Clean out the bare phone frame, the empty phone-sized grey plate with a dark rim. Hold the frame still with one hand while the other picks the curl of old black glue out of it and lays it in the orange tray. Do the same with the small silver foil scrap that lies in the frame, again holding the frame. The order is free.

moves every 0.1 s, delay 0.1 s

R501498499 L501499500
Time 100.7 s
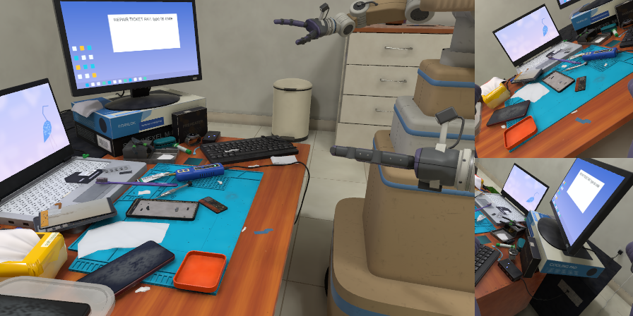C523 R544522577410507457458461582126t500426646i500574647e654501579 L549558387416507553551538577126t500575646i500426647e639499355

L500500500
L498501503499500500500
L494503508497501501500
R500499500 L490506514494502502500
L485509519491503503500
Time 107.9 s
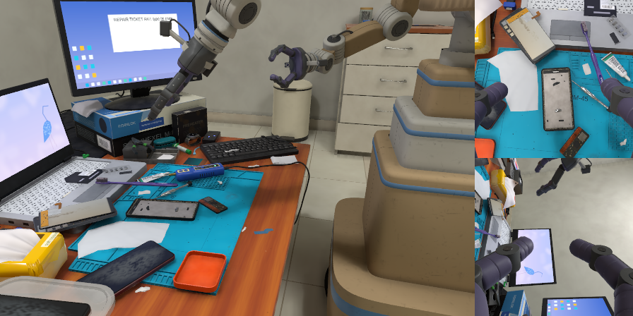C523 R526540499431497427490401513032t500474646i500522647e624513556 L465547422439579506510500600083t500550646i500450647e539468376

R494505472508496506500t500507498i500491497
R496503479506497505500t500502501i500505502
R498501488504498503500i500504501
hold
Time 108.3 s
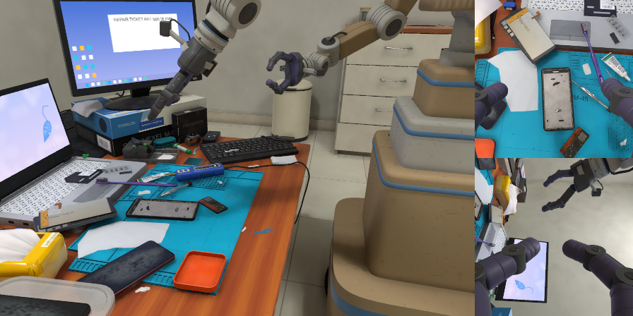C523 R523543486436499423500400501021t500479645i500517646e617512551 L465547422439579506510500600083t500550646i500450647e539468376

R501498500
hold
R501499500
R501502500e499504500 L501502500e498501503
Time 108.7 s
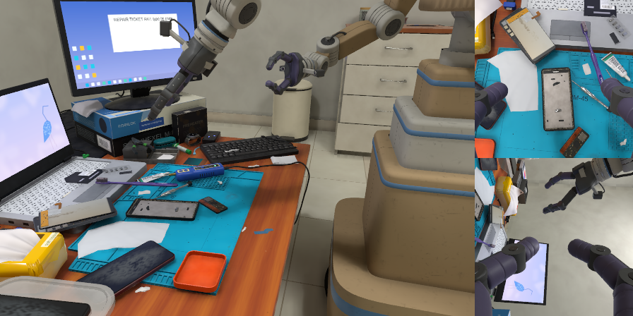C523 R523543485437500423500400500025t500479646i500520647e616512551 L465547422439579506510500600083t500550646i500450647e539468376

R501508500e499510500 L501508500e497507503
R501515501e500517500 L502515500e497515502
R501520500e499521499 L502521500e497521502
R501525500e497523498 L501525500e497524503
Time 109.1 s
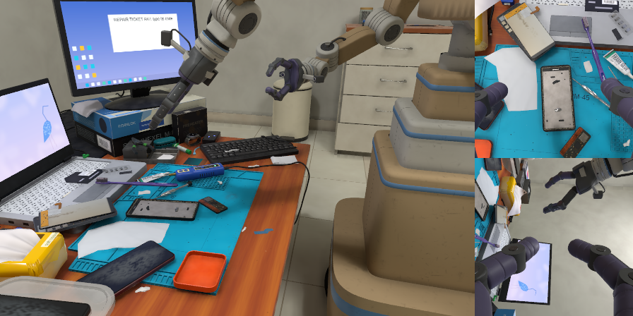C523 R523547486436500423500400500025t500479646i500520647e616516551 L465551422439579506510500600083t500550646i500450647e538471376

R501527500e497524498 L501526500e497526503
R501525500500500500500e498524499 L501525500500500500500e497526501
R501521500e499523501 L501521500e497524501
R501521501e499523501 L501520500e497523500
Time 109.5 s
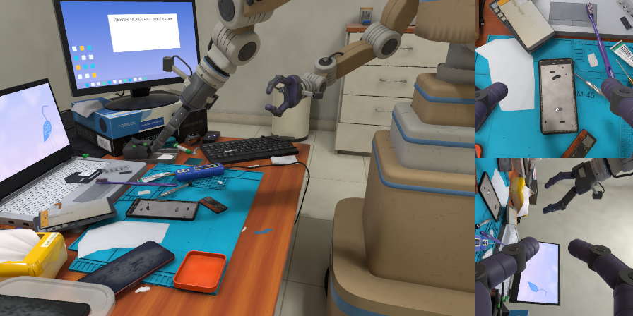C523 R523559485437500423500400500025t500479646i500520647e615526550 L465564422439579506510500600083t500550646i500450647e537481376

R501520501e499523501 L501520500e497523500
R501520500e499523501 L501520500500500500500e497523500
R501519500e500523501 L501518500e497522500
R501520500e499524500 L501520500e497523500
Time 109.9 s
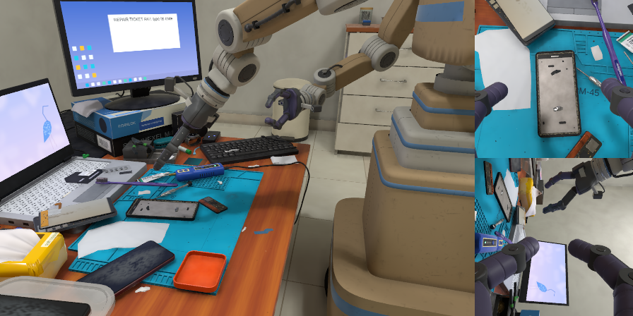C523 R523569485437500423500400500025t500479646i500520647e616536551 L466573422439579506510500600083t500550646i500450647e536490375

R501520500e499524500 L501520500e497524500
R501520500e499523501 L501520501e497524500
R501520500e499523501 L500519500e497523500
R500518500e499523501 L500517500e496522499
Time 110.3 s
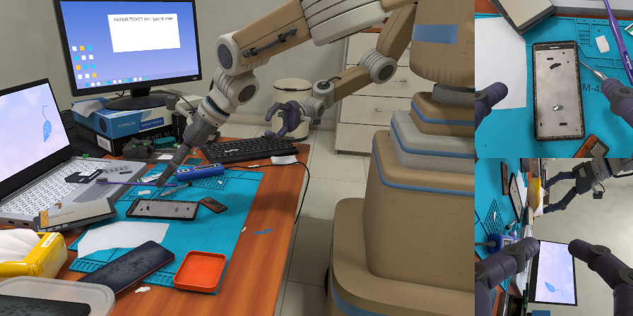C523 R523578485437500423500400500025t500479646i500520647e616546551 L466582422439579506510500600083t500550646i500450647e535500374

R500513500e501523502 L500512500e496520497
R500506501e501516502 Le497513498
Re500506501
hold
